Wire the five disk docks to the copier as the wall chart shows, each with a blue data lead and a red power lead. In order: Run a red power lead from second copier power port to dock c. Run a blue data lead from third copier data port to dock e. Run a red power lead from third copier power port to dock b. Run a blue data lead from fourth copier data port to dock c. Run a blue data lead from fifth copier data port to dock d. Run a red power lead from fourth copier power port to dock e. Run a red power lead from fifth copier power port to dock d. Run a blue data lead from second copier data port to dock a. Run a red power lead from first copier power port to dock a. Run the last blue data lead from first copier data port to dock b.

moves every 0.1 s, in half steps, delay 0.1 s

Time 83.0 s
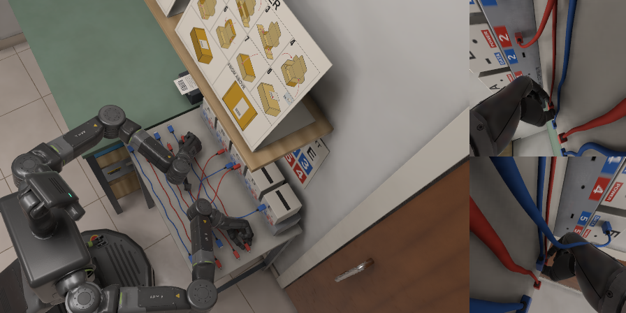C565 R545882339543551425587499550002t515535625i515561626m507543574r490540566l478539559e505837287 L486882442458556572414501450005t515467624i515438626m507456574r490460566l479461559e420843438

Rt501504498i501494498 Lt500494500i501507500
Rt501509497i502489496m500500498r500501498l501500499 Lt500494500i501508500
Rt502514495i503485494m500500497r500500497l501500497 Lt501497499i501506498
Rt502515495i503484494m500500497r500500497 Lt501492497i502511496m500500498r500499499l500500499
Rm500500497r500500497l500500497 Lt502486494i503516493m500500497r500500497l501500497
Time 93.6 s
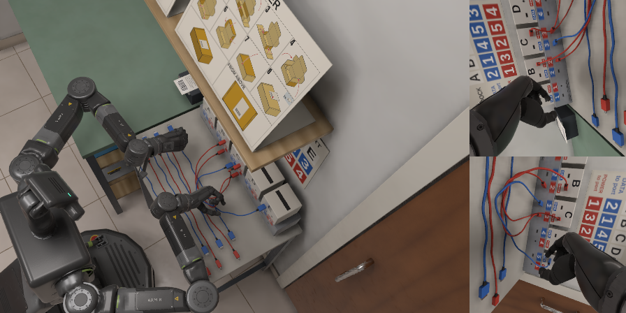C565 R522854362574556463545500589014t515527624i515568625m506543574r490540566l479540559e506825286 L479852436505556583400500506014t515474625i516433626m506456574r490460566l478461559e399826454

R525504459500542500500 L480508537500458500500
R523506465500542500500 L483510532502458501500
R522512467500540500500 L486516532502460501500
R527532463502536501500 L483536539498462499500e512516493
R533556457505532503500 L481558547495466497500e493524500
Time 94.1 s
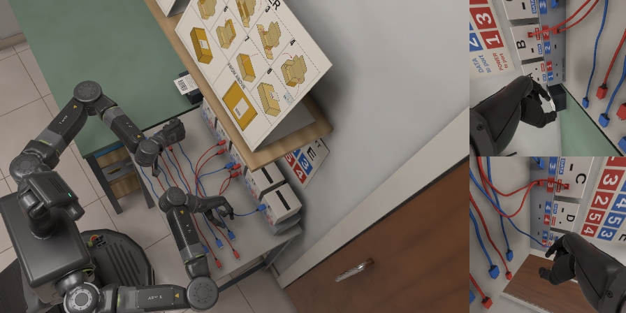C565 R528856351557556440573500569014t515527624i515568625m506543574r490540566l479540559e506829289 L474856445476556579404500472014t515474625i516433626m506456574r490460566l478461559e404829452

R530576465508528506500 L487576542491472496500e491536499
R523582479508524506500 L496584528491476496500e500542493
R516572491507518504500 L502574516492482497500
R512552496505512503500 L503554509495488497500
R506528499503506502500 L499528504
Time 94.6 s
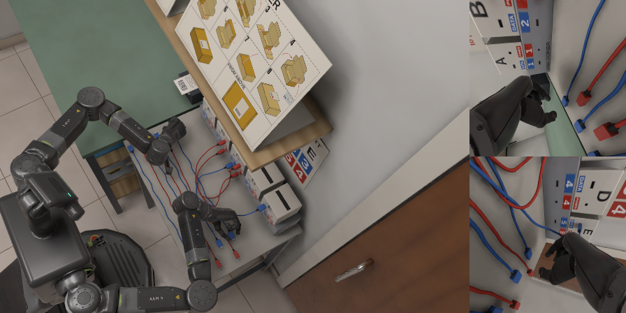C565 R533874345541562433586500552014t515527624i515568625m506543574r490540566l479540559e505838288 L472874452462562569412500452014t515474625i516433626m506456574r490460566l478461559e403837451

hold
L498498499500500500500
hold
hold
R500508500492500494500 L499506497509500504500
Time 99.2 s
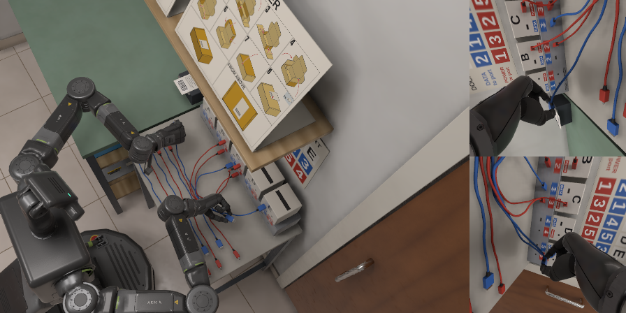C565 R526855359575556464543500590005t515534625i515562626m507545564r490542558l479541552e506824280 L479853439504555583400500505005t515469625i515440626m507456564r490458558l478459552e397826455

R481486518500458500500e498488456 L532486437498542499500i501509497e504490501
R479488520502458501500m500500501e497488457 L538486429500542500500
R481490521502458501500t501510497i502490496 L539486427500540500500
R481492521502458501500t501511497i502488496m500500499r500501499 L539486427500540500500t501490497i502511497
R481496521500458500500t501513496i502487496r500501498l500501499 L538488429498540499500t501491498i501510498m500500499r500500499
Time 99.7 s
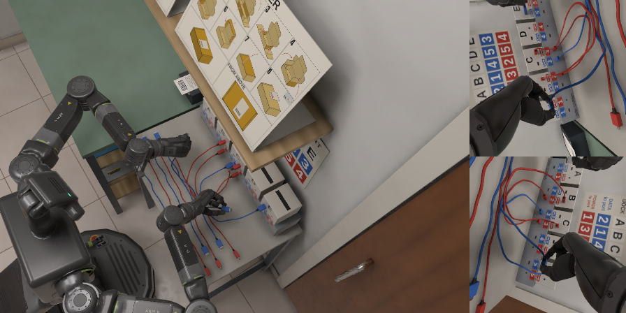C565 R522852365583556493509500600005t514533625i515562626m507545565r490542558l479541552e506822270 L489850423532556577408500538005t515468625i515440626m507456565r490458558l478459552e400824454

R484498521500458500500t502515496i502486496m500500498 L537488431498540499500t501490497i502511497
R489500519500458500500t502516495i502484495 L535488437498540499500t501488497i502513496m500499499l500499499
R497512522502460501500 L534490446500540500500t502487496i503514495m500499499r500499499
R508528532502460501500 L534492456500540500500t502485496i502515495e503490499
R522552539500462500500 L548498472498540499500t502483495i502516494m500500499e503490499
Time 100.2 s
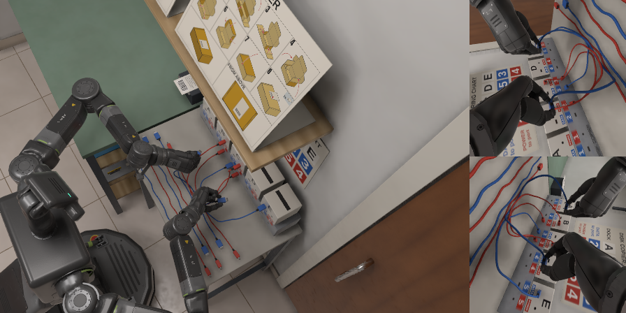C565 R519854372580556522474500597004t514534625i515562626m507545563r490543556l478542551e504823262 L499848407555556562426500567005t515468625i516441626m507455564r490457557l478458551e404823453

R539570538500464500500 L572508490498538499500i502517494r500500499
R555578537500470500500e503512517 L585516509498534499500
R565566536502480501500e506500531 L582516521500528500500
R562548534500488500500 L568512528501520498500
R549528528 L551508529
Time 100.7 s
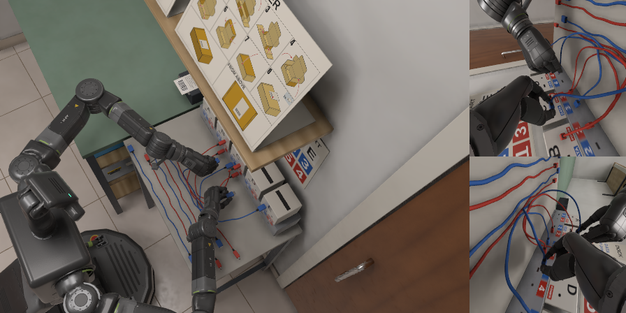C565 R531870382572556540452500587004t514534625i515562626m507545563r490543556l478542551e505824267 L518851406570556544448500585005t515468625i515441626m507455563r490457556l478458551e408820450

R532512521501498498500 L532504521
Rt502514495i502486495 L512500511498500499500t502485496i502514495
R502500501t502509497i502490497 Lt502490497i502510497
Rt501508498i501492498 Lt501491498i501508498
Rm500500501r500500501l500499501 L498496499m500500501r500500501l501501501
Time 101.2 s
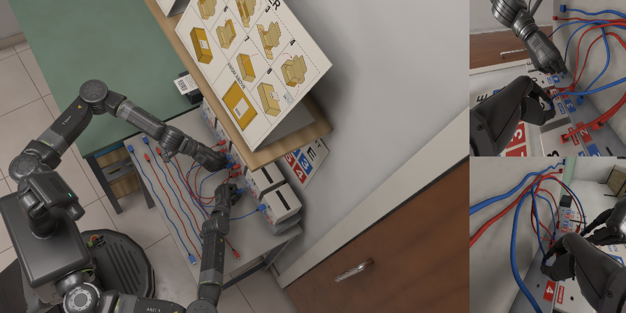C565 R537873385572556542450500587005t515533625i515561626m507545563r490543556l478542551e506824270 L523852410572556542450500586006t515469625i516441626m507455563r490457556l478458551e410820449

Li501509497
Rm500500502 Lm500500502
hold
R497500501
hold
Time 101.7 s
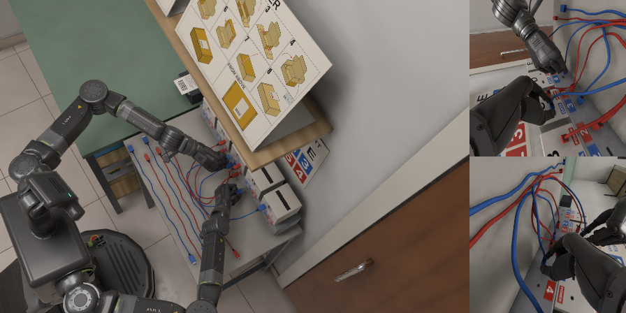C565 R537873385572556542450500587005t515534625i515562626m507545565r490542557l478541552e506824270 L523852410572556542450500586006t515469625i515440626m507455565r490457557l479459552e410820449

hold
hold
R502498501 L502502501
R505496503502500501500 L506506502499498502500
R507496504502502501500 L508506503
R507496504 L508504503499498502500
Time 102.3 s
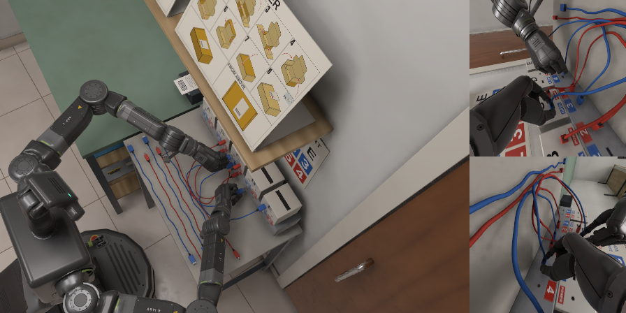C565 R538873386572556542450499587005t515534625i515562626m507545565r490542557l478541552e506824271 L524852410571556542449500586006t515469625i515440626m507455565r490457557l479459552e411820448

R507498504 L507500504
R507498504 L506500506
R507498504 L506498506
R507496504 L506498506
Lt501489497r500500501
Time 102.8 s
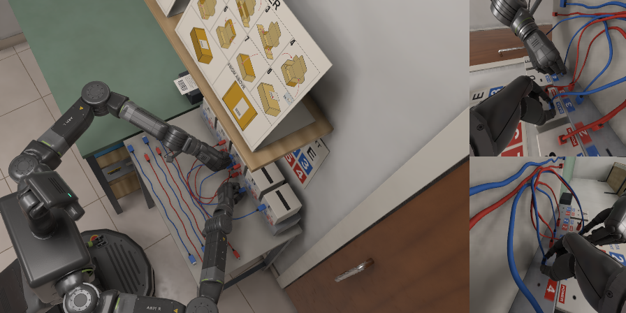C565 R539873387572556541451499587005t515534625i515562626m507545565r490542557l478541552e506823273 L526853411571557542449500586006t515469625i515440626m507455565r490457557l479459552e412820448

Rt501509497i502490497 Lt501488496i502511497m500500499r499500500
Rt501511497i502489497m500500499 Lt501486496i502512497r500500499
Rt501512496i502487496r499500499 Lt501486496i502514496m500500498l500499499
R502498501t501514496i502486496m500500498l500501499 Lt501485495i502517494
Rt501515495i502485495r500501499 Lt501484495i503518494r500499499
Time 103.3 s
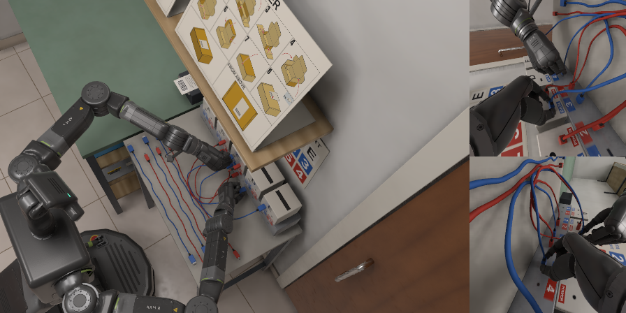C565 R540873387572556541451499587004t515534625i516562626m507545564r490542557l478541552e506823273 L526853411571557542449501586005t516467624i515440627m507455564r490457557l478459551e412820448

Rt501516495i503484495
Rt501520493i503480493 L502498504t502480493i504521492
R506500502t502527489i504473488 L504498508t503473489i505528487
R511500502t503528488 L508498510t502472488i504529486
R514500504i504472487 L510500514t502472488
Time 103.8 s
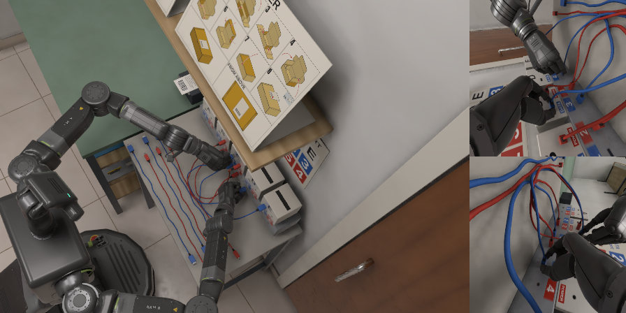C565 R540873387572556541451499587003t515534624i517561626m507545563r490543556l478542551e506822274 L527853411571557542449501586004t516467624i516441626m507455563r490457556l478458551e413820448

R517500507 L512500515i505529487
R522502507 L514502519
R523500506 L516502520
R520500506 L513502516
R520502506 L515502517
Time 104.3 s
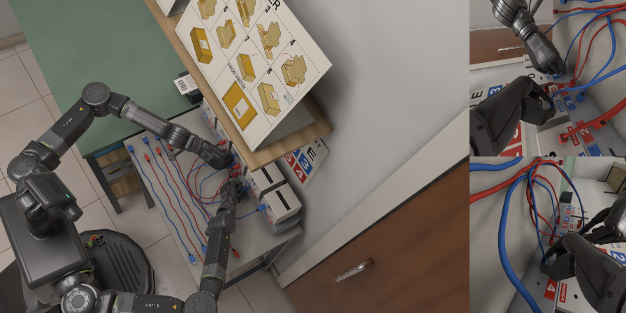C565 R542873388571556542450498587003t516535624i516561626m507545563r490543556l478542551e506820276 L528853412571557541449501586004t516466624i516440626m507455563r490457556l478458551e413820447

hold
L513502516
R511502502 L508500510
R502500501 L502500504
R496500499 L497498498
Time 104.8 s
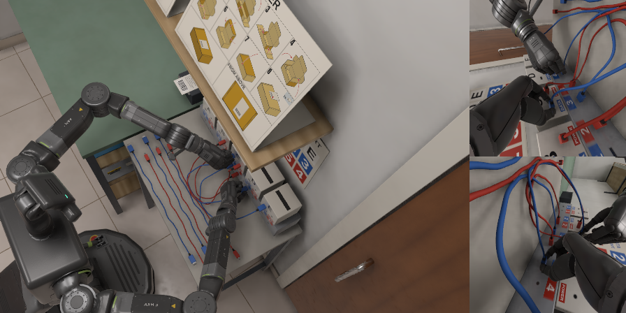C565 R542873388572556542450499587003t516535624i516561626m507545563r490543556l478542551e506821276 L528853412571557541449501586004t516466624i516440626m507455563r490457556l478458551e413820447

R489498498 L492496494
hold
hold
L495496497t502480493i504522491r500500499
R494496498 Lt501487496i502516495m500500499
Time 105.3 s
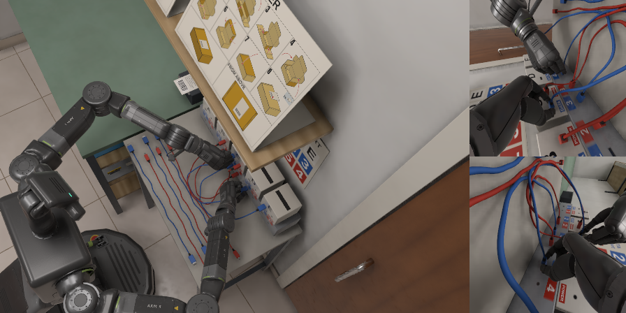C565 R541873388572556541451499587003t515534624i516561626m507545563r490543556l478542551e506822274 L528853412571557542449500586004t515467624i516440626m507455563r490457556l478458551e413820448

Rt503520493i503480493 Lt500491497i499511496
R492496497t501506498i501494498 L493498496t499497499i497505498m500500501r500500501
Rt500499500i500501500 L493496496t500500499i500499500m500500501
R489498498t500499500 L493496496t501500500
R486496496t500498500i500501500 L488496492t501501500i500498500
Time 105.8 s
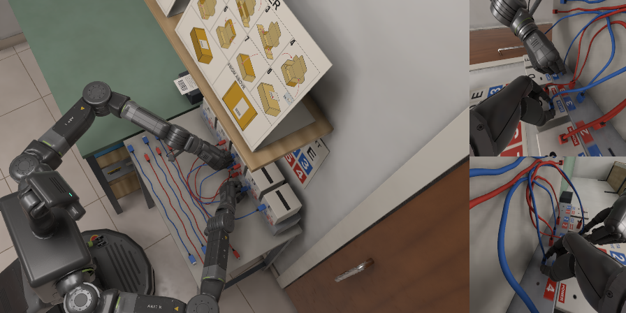C565 R541873388572556541451499587006t515532625i516563626m507545563r490543556l478542551e506823274 L527853412571557542449500586007t515469624i516438627m507455563r490457557l478458551e412820448

R476496486t501498500i500502500 L476496486t501501500i500498500r500500499
R464492478498502499500t501494499i500506499m500500502r500499502l500499501 L461494479501498498500t500505500i499493499m500500502r500501501l500501501
R452482471498508499500i499504500m500499505r500498503l501498503 L447492472503492499500t500506500i499494499r500501502l501502503e479508513
R446466466498516499500t500497500i499502500m500500506r500497505l501498506 L436490470503482499500t500503500i499496499m499501507r500502506l501503504e484510509
R444446458500526500500m499500506r500499506l500500504 L431486471502470501500i499500500m499500506r500500504l500501505e492510504
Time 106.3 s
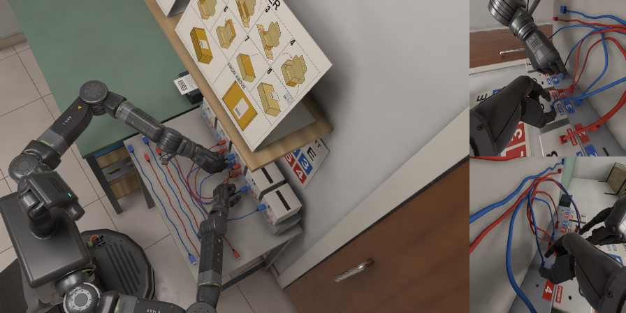C565 R533871383573556538454500589015t515526624i515568626m507544566r490542559l478540553e505827267 L519852407569556545446500584016t515475624i515432626m507455565r490458558l479460553e408822450

R443430455500534500500m499500506r500499504l500500502 L426482475500462500500t500499500i500501500m500500504r500500504e500510500
R446428452500540500500m500499504r500500504l500500502 L416484485500458500500t500499500m500500502r500500502l500500502e500506500
R451436451498542499500m500500503 L411488496500458500500m500500502r500500502l501501502e499502502
R461454455498542499500m500500502 L423494511500456500500m500500502r500500502l500500502e504498498
R472470460500542500500l501500501 L442498522500456500500m500500502l500500502
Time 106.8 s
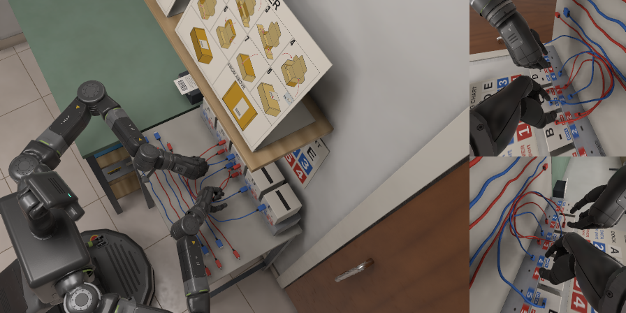C565 R521856371582556515482500598014t515526625i515567626m506544573r490540565l478540558e505826265 L499849404552556564422500563014t515474624i515432626m506456571r490458564l479461558e408823450

R484482466500542500500 L456502531502458501500m500500502r500501501
R489490469499542502500e507492543 L457508536502458501500r500501501
R491496470497542501500l500499501e508492546 L451508544502456501500
R491498470498542499500 L444510552501456503500m500500501
R494500469498540499500 L442508555501458503500
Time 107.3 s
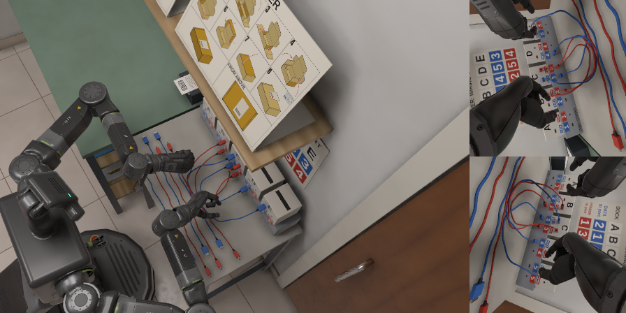C565 R517853361581556486517500599014t515526625i515567626m506543574r490540566l479539559e506825274 L486850414526556579405501531014t515474624i515432626m506456573r490459566l478461560e409824450

R495502468498540499500 L441510557502458501500
R498504467498542499500 L441510557502458501500e486502507
R498506470500542500500 L442510555502456501500
R499508473499542502500e499502540 L446508553500456500500
R499510476499542502500e499480540 L452510547499458502500e491488503
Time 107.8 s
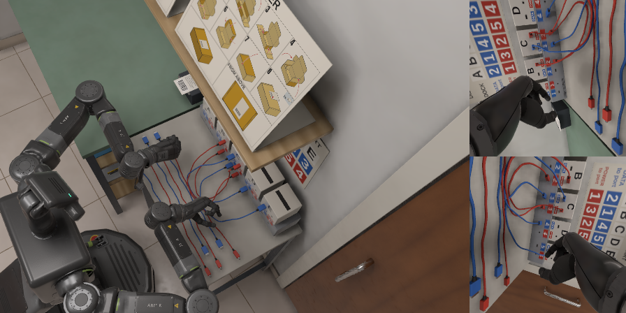C565 R517854352572556460549499587014t515526625i515567626m506543574r490540566l479539559e506826283 L471853428497556583400500496014t515474624i515432626m506456574r490459566l478461560e405826452

R500510478498540499500e497428544 L461510541499458502500e503438499
R502516475498540499500e496406543 L468516537500460500500e510410492
R508532467502540501500e494430530 L467534543498464499500e498424496
R512556464505536503500e495474518 L465560546494468498500e489458502
R513576473507530504500e497498519 L476580539491474496500e498484499
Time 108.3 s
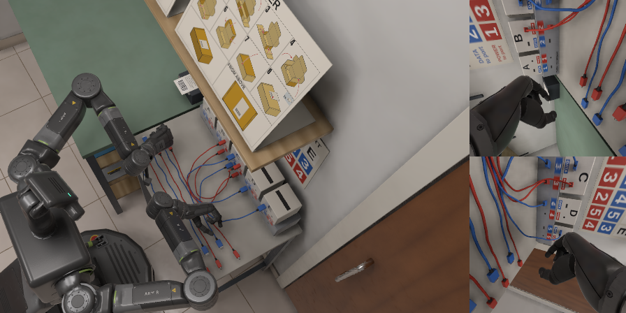C565 R517860345554557438576500565014t515526625i515567626m506543574r490540566l479539559e506812291 L461859438471557577407500464014t515474624i515432626m506456574r490459566l478461560e404812452

R514580486505524503500e497504527 L491586528491478496500e509512497
R513568494504518505500e496502528 L501572517492482497500e515528496
R509550497503512502500e496500524 L501552510495486497500e511530498
R504526498503506502500e497498515 L501526503
R499508497502502501500e499500504 L498508499498498499500
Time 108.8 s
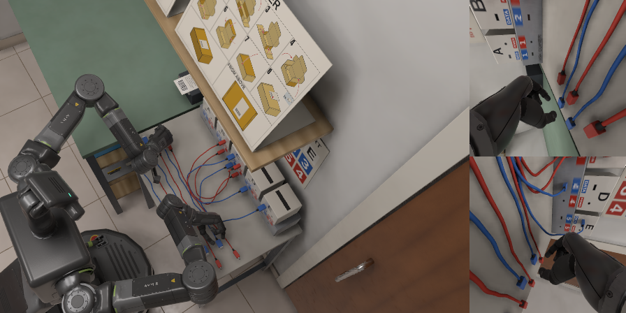C565 R520877342541560432586500552014t515526625i515567626m506543574r490540566l479539559e505812296 L459877444460562567414500449014t515474624i515432626m506456574r490459566l478461560e406816451

L499498497
hold
hold
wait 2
L501496498
R499496497
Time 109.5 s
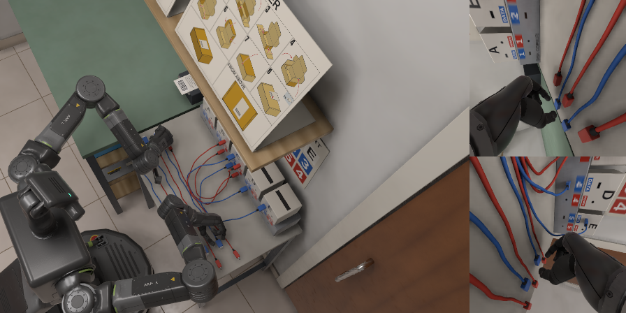C565 R520877342541561432586500551014t515526625i515567626m506543574r490540566l479539559e505812296 L459877444460563567414500449014t515474624i515432626m506456574r490459566l478461560e406816451

hold
hold
hold
R499508502488500492500e493496532 L499506497509500504500
R498516503480500487500e487492556 L501514498516500508500
R498522503483500489500e488500550 L501522498
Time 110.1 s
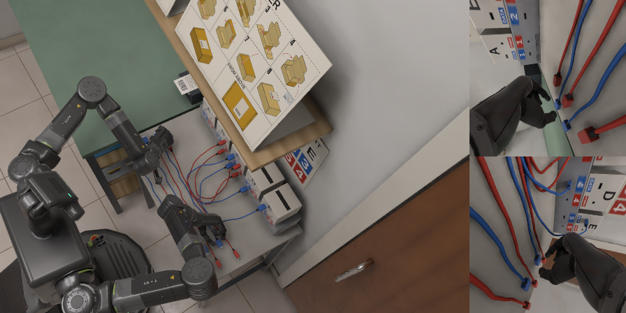C565 R520878342543554428586500551014t515526625i515567626m506543574r490540566l479539559e504812301 L459878444459558570414500449014t515474624i515432626m506456574r490459566l478461560e409817450

R498520499492500494500 L498520499505500503500
R498516496 L497516498
R498510496 L499508497
L499504497
hold
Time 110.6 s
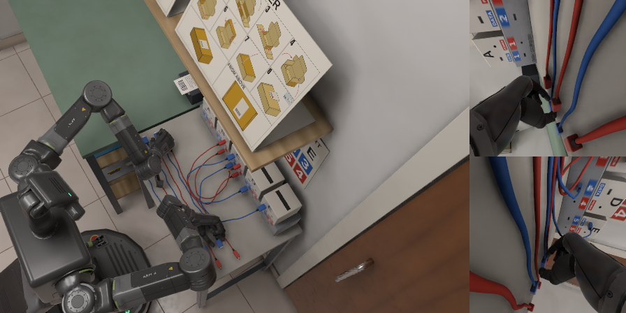C565 R520882342544550426586500551014t515526625i515567626m506543574r490540566l479539559e503813304 L459882444458556571414500449014t515474624i515433626m506456574r490459566l478461560e411819449

hold
R500500500t500506500i500493500 Lt500495500i500506500
hold
Ri500493500 Li501507500
Rt500505500i501492500 Lt501496500i501508499
Rt501501500i501495499 Lt500496500i501509499
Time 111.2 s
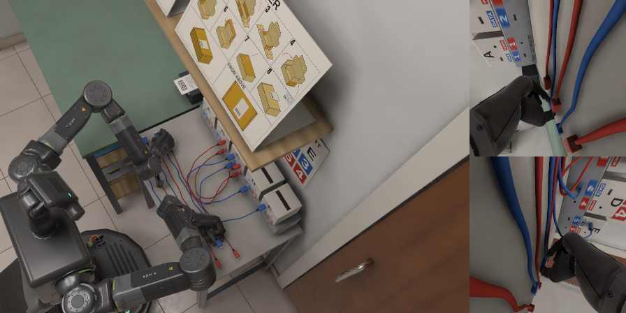C565 R520882342545550426586500551007t515531625i515562627m506544574r490540566l479539559e503813305 L460882444458556571414501449007t515469624i515437626m506456574r490459566l478461560e411819449

Rt501508498i502489497m500500499 Lt500498500i501507499
Rt502515496i503483495m500500497r500500497l501500498 Lt501495499i501508498m500500499
Rt502519494i503480493 Lt501490497i502513496m500500497r500500497l501500498
Rm500500497r500500497l501500497 Lt502486495i503517494
Rm500500497r500500497l501500497 Lm500500497l501499497
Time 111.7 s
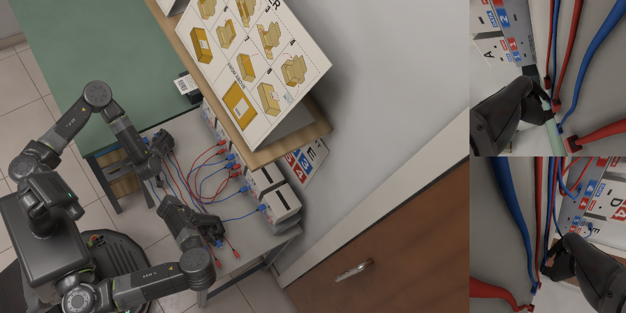C565 R520882342545550426586500551004t515532625i515559627m506544571r490540563l479539557e503813305 L460882444458556571414501449005t515467624i515439626m506456572r490459563l479461558e411819449

Rm500500497 Lt501485495i503518494m500500497r500500497
R499502497m500500497r500500497l500500498 Lm500500497l501500497
R498492499m500500497r500500497l500500498 L497490498m500500497r500500497l500500498
R497472501502498501500 L499472494499502502500
R496450502502488501500t502515495i503484494m500500497r500501498l500501498 L503450492500510500500t502487497i503515495m500500497r499500497l500500498
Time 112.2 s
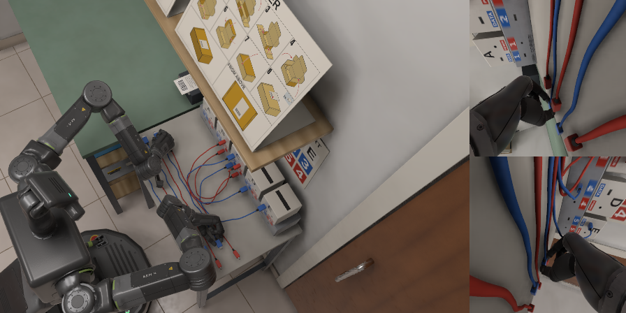C565 R520881343545551426586500552005t515532625i515559627m506544567r491540559l479539554e503812304 L460880444458556571414500449004t514467624i515440626m507456568r491459560l479460555e410818449

R496436502503474502500t501511497i502488496m500500497r499501498 L506436487500526500500t502492498i502510497m500500497l500499498
R496430502502464504500t501510498i502490497r499501499l500501499e498434448 L508428484500538500500i501509497m500500497r500499498e465446513
R498424503504460505500r499502500l500501500e496430437 L511418481500542500500t501492498l500499499e454438515
R502426501504458505500l500501500e495436425 L518416473500542500500r500498500e461444508
R507434497505458503500m500500501e494450412 L530418462500542500500e472454503
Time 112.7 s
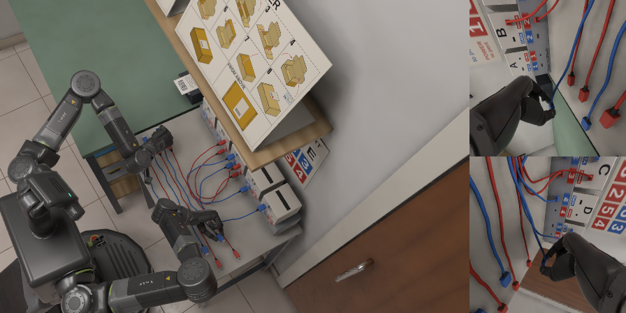C565 R520864344562554443568500574005t515531625i516559627m506544564r490542558l478541552e503798291 L463863440480556580403500476005t515468625i515440626m507456564r490458557l478459552e402806452

R512446493503456502500t501512497i501488496e493466406 L537436452500542500500e483460501
R514460493503458502500t501510497i501489497e491478405 L539456449500544500500
R514474490501458503500t502512496i502488496e489490404 L542476441500542500500t501489497i502510497
R514480490500458500500t501513496i502486496m500501499r500500499e489504401 L554484430500540500500t501488497i502511497r500500499
R516484487500456500500t501514496i502485495m500501498l500501499e487526390 L565488416500538500500t501489497i502510497l500499499
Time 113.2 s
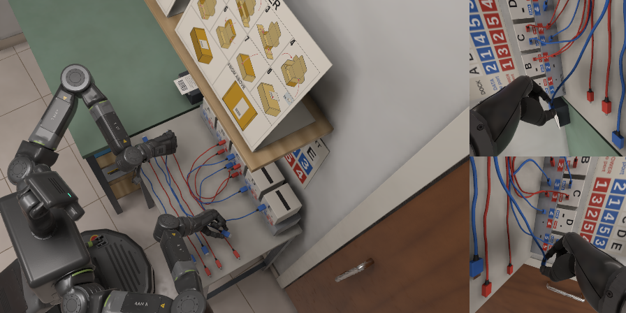C565 R524855344577556469537500593005t515532625i516559627m506544565r490542558l478541552e500793268 L475853427509556582401500511005t515468625i516440626m507456564r490458558l478459552e402799450

R520488484500456500500t502516495i503484494e482538390 L571488408498538499500t501491498i501508498
R523490484502458501500t502517495i503482494r500501499e477542391 L570488405498538499500i501510497
R523494487502458501500t502518494i503482493e473548400 L571488408498538499500t501490497i501511497
R523496487502458501500 L569490411500538500500t501488496i502513496m500499499
R525500488500456500500r500500499e467542423 L570490412500538500500t501486496i502514496
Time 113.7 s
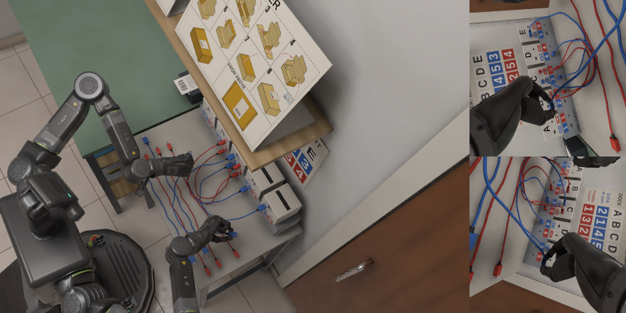C565 R530854342583556499501500600005t514532625i516559626m507545563r490543556l478542551e494803243 L494850404534556575409499542005t515468624i516440626m507455564r490458557l478458551e415798442

R524500489500456500500t502518495e468534436 L571488411499540497500t501485496i502515495r500499499
R523506491500456500500e473528451 L571488411498540499500t502484495i503517494
R533520498503458499500e485516476 L565490421498540499500i503517494
R550546507502460501500e504508508 L555492438498540499500t502485495
R558566524501466498500 L560500461498538499500
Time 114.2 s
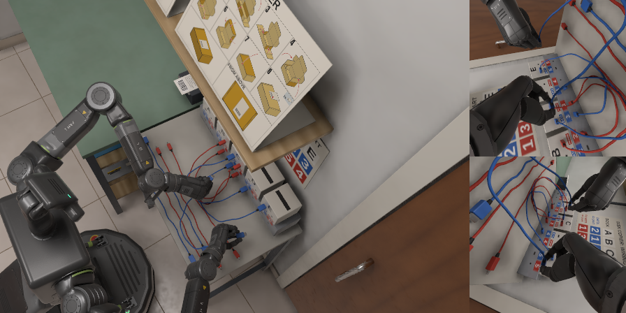C565 R538858341577557528466500594005t514531625i516559626m507545563r490543556l478542551e490808234 L511848383557556560428499569005t515467625i516440626m507455563r490457556l478458551e424798434

R553572547503472495500t502516495i502485495 L582508482498536499500
R537564568503478492500t502512497i502489497 L593514504498534499500e519516486
R521550581504484491500t502513496i502488496 L588518523498532499500e516510487
R514532577506490492500t502515496i502485495 L571514530498524499500
R518520555503496495500t502516495i503483494 L554510531
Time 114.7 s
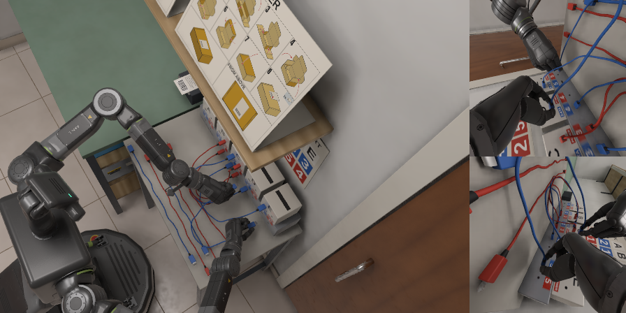C565 R548873357574552542451500587006t515532625i515559626m507545563r490543556l478542551e500815250 L532852382571557543449499586005t515468624i516440626m507455563r490457556l478458551e428800431

R521506533t502518495i503482494 L534502525499504497500
Rt501513497i502487496 L516500516t502489497i502512496m500500499
Rt501510498i501490497 Lt501493498i501508497
Ri502489497m500500501r500500501 Lt501492498m500501501r500501501
Rt501511497l501499501 Ll501501501
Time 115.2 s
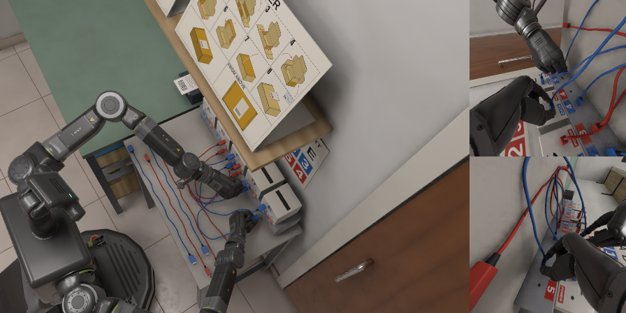C565 R551874361575551543450500587006t514531625i515559627m507545563r490543556l478542551e502816254 L537852385572556541450500587006t515468625i516440626m507455563r490457556l478458551e430801429

Rm500499502 Li501508498m500501502
R499498502
L496498502
L495498504
hold
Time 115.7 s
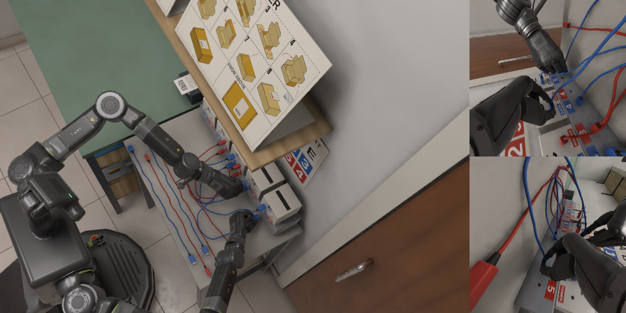C565 R551874361575551543450500587005t514531625i516560627m507544565r490543557l479541552e502816254 L537852386572556541450500587005t515468625i515439626m507456565r490458557l479459552e429801430

Rr500499501l500500501
hold
hold
R499494504501500503500 L501498503498502503500
R502492508504500505500 L504500505497502505500
R503492509504500505500 L506498506
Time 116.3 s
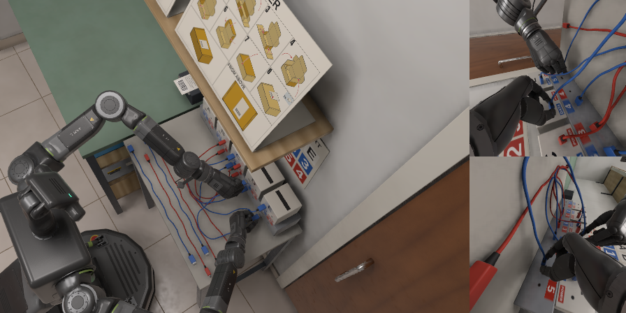C565 R551874362574551544450498587005t514531625i516560627m507544565r490542558l478541553e502815255 L538853386571558540451500587005t515468625i515439626m507456565r490458557l479459552e430800429

R504494508502502504500t501512497i501487496 L504500505498500503500
R507494507t501511497i501488496 L506496506
R507496507t501512497 L506496506
R508498506t501513496i502486495m500501499r500501499l500500499 L506498506
R507498504t502515496i503485495 L506498506
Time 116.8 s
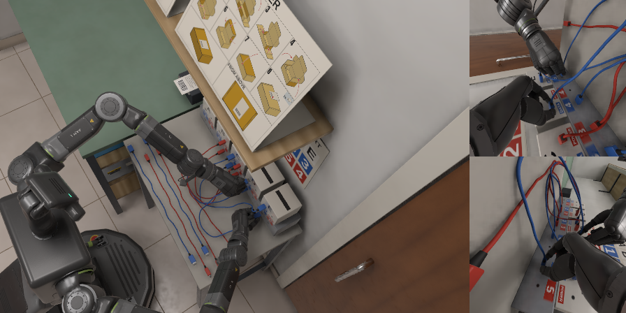C565 R553873364573552544451496587005t514531625i515559627m507544565r490542558l478541553e503814258 L539853387570559539451500587005t516468625i515439626m507456565r490458557l479459552e430798427

R505498503t502516495i503484494m500501498r500501498l500501499 Lt500491497i501510497r499500501
Rt502518495i503482494l500501499 Lt500490497i502511497r499500500
R503498502t502519494i503481493 Lt500488497i502513496m500499499l500499499
Lt500487496i502514495r500499499
Lt500486496i502515495m500499499r500499499
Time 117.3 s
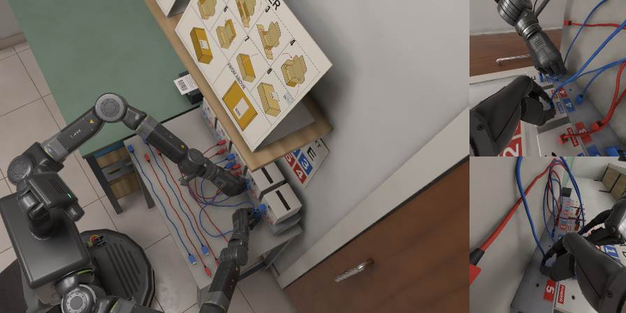C565 R553873364574552544451497587005t515532625i518559627m507545563r490543556l478542551e503813258 L540853387570559539451500587005t516468624i515440626m507455564r490458557l478458552e431798426

Rt502519494i501481493 Lt501484495i503517494r500499499
Lm500500499
Rt502522493i502478492 L501500506t501481493i503519493
R507500504t503530488i505470486 L503500509t502473489i505527488
R511500505t504531488i506469486 L507500512t502472489i505528488
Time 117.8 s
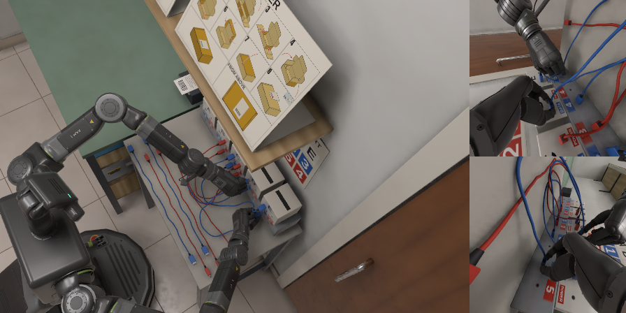C565 R553873364573552544451496587005t515532625i516559627m507545563r490543556l478542551e503813259 L540853387571559539451500587004t516467624i515440626m507455563r490457556l478458551e431798426

R514500507501500498500i506469485 L509500516t502473489
R518500509503500495500 L512502518i505528487
R521502509504500493500 L513502521
R522504507504500493500 L514502522
R520502506504502493500 L514502522
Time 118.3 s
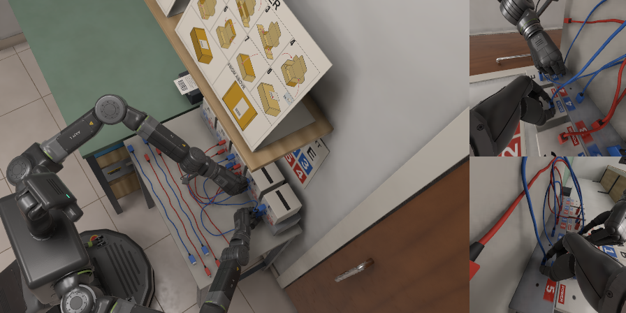C565 R555873365575548546450496586005t516532625i516558626m507545563r490543556l478542551e503817259 L541853388571559539452501588004t516466624i516440626m507455563r490457556l478458551e432797425

R522502507503502495500 L514502519
R523502508502502497500 L514502519e502508501
R522502507 Le502512504
R514500504 L507502514
R504500501 L503502507
